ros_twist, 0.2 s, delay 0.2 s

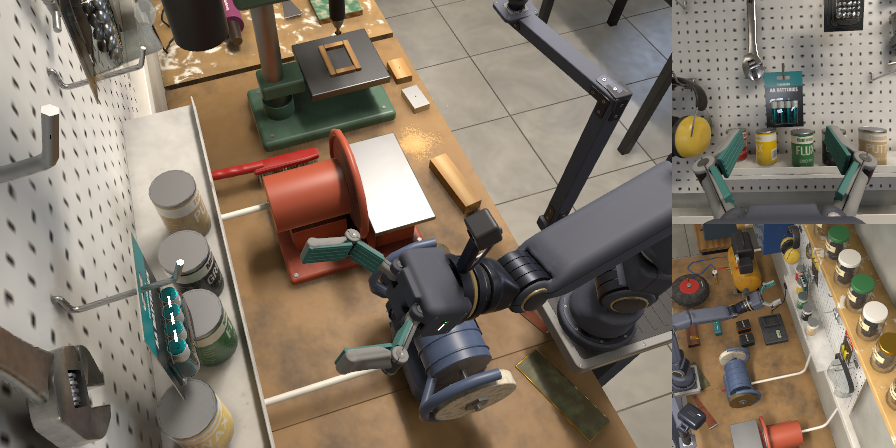R 607 64 1501, 92 1 39, 1 -100 0, 96. Camera 638 271 1929, -13 -54 -83, -95 30 -4

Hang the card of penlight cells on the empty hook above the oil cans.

twist: {linear: {x: 0.000, y: 0.000, z: 0.000}, angular: {x: 0.00, y: 0.00, z: 0.00}}
gripper: {position: 0.096}
